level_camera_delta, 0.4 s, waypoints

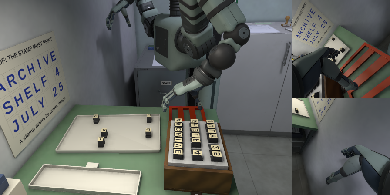R -136 175 1070, 0 100 0, -93 0 -36, 81, tips 13 -10 103, 18 89 104, 3 90 105, -11 90 102. L 101 362 601, -2 100 3, 99 2 -10, 81, tips 13 17 100, 18 -96 101, 3 -97 102, -10 -97 98. Base. Camera 425, -2 47 88, 100 5 0

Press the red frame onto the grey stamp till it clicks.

R500500500 L500527500t500500500i500500500m500500500r500500500 B500500500
